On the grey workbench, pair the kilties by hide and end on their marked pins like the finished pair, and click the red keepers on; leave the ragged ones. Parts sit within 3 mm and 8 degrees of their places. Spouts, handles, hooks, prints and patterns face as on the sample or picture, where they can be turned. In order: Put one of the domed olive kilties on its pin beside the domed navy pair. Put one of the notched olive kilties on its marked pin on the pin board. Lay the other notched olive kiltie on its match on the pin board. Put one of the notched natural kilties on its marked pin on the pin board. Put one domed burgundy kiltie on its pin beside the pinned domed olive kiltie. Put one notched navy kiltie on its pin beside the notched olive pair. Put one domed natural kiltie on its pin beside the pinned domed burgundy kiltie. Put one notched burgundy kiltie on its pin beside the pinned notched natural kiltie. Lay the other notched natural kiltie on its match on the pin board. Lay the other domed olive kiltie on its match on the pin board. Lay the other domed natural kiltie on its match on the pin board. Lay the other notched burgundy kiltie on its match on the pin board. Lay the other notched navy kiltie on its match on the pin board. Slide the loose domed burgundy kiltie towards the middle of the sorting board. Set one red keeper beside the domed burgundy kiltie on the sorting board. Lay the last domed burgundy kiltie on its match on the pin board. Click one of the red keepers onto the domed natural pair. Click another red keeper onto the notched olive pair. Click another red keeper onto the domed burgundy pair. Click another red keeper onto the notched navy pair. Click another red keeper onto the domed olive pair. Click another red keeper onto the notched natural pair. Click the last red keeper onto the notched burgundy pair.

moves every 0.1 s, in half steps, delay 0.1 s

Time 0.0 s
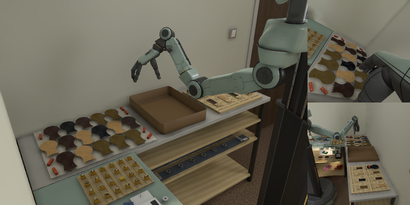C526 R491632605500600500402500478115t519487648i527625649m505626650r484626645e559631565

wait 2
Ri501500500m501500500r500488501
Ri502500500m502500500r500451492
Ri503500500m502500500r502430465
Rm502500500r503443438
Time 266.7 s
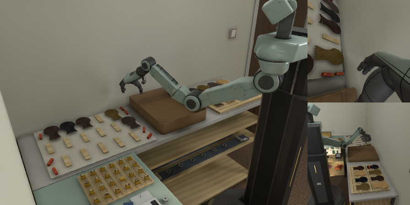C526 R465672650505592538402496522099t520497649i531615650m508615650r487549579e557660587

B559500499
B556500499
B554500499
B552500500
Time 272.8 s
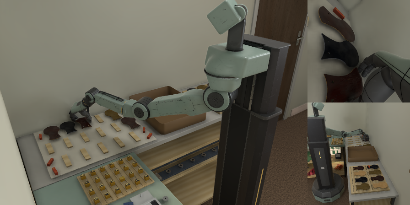C526 R386705617505592539402496522079t519507649i530606650m508605650r487549572e488651548

R500476500r500500501
R502456499r500500503
R503436497502500499500t500500499r500499504
R511422491m500501500r500499503
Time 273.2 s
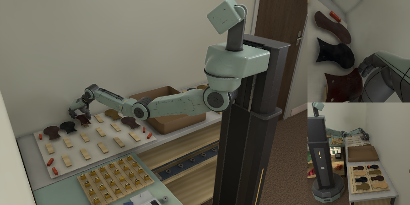C526 R387698617505592539402496522079t519507649i531606650m508605650r487550573e488651548

R520416483500500497500i500499500r500499503
R533428474502498496500t500500501
R542442466r500500502
R548456461500500497500t500501500i500499500
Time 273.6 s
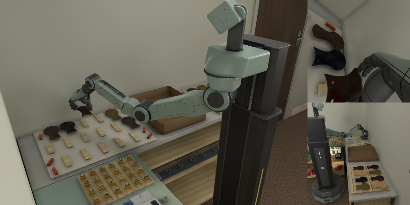C526 R391682613505592540402497521081t519505648i531606650m508606650r487549576e489655547

R554464459502500496500r500500501
R563472454500500494500r500500501
R569480445500500494500
R575486440
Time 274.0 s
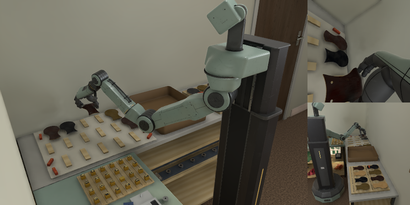C526 R403674604506591541402498520082t519505648i531606650m508606650r487549578e494666543

R580494436500500494500
R580498436500500494500
R580500439500500494500
R580502439500500494500
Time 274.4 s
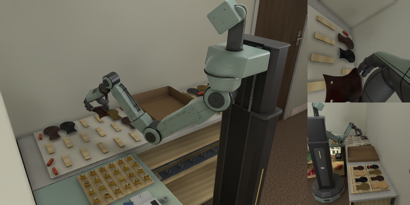C526 R421672591507590543402499519082t519505648i531606650m508606650r487549578e501678536

R568502447500500494500
R551502458
R530502477
hold
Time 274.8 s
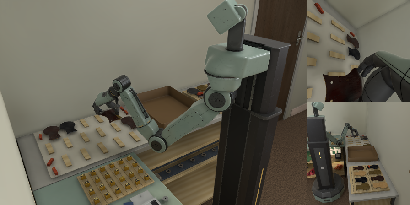C526 R436672579509590544402501519082t519505648i531606650m508606650r487549578e508687530

R502500499
R500500500500500497500
hold
hold
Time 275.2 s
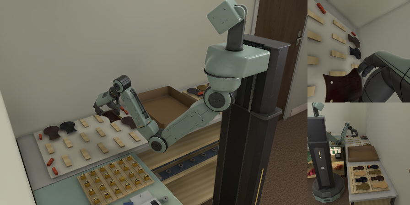C526 R437672578510589544402502519082t519505648i531606650m508606650r487549578e508687530

B499500500
B495500500
B490500500
B484500500
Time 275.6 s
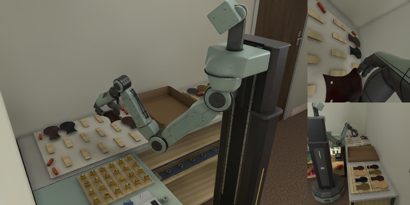C526 R438672579511589544402502519082t519505648i531606650m508606650r487549578e508687530

B479500500
B475500500
B471500501
B467500501
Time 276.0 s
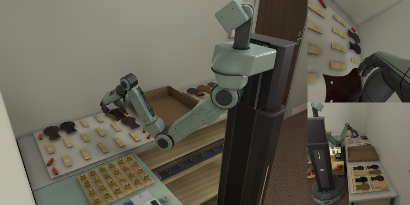C526 R447672584510589544402502519082t519505648i531606650m508606650r487549578e516687535

B462500501
B458500501
B455500501
B451500500
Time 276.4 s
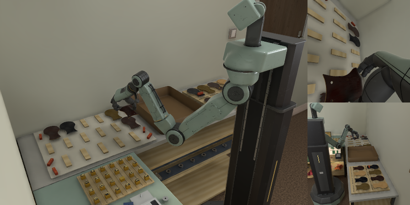C526 R461672593510589544402502518082t519505648i531606650m508606650r487549578e530687544

B448500500
B445500501
B443500501
B441500501
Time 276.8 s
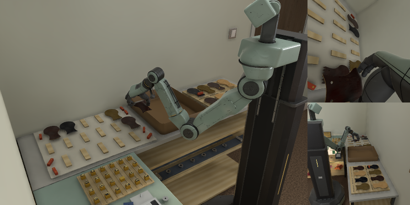C526 R478672604510589544402502518082t519505648i531606650m508606650r487549578e549687556

B439500501
B437500501
B436500501
B435500501
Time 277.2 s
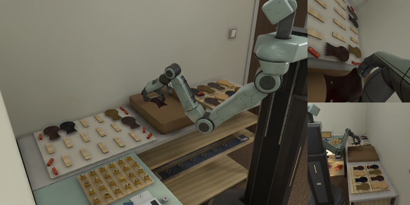C526 R504672620510589544402502518082t519505648i531606650m508606650r487549578e572687570

B435500501
B435500501
B436500501
B436500501
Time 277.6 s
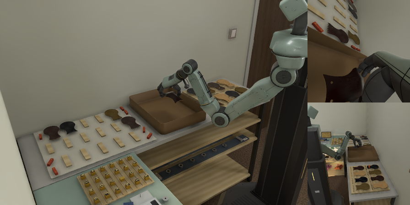C526 R529672635510589544402502518082t519505648i531606650m508606650r487549578e597687586

B437500501
B439500501
B441500501
R499500498 B443500501
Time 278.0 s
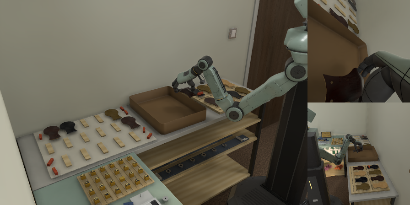C526 R549672648510589544402502518082t519505648i531606650m508606650r487549578e620687601

B446500501
B449500501
B451500500
B454500500
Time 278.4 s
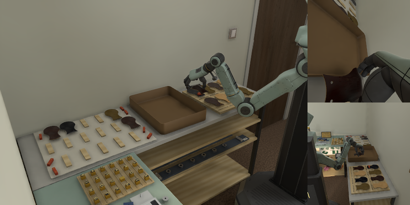C526 R572672663510589544402502517082t519505648i531606650m508606650r487549578e641687614

B459500501
B463500501
B467500500
B471500500
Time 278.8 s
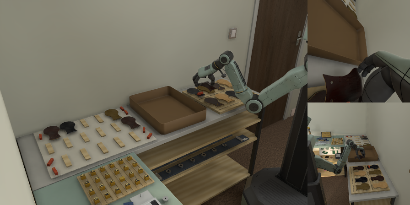C526 R587672672510589544401502517082t519505648i531606650m508606650r487549578e657687624

B475500500
B480500501
B485500500
B490500500
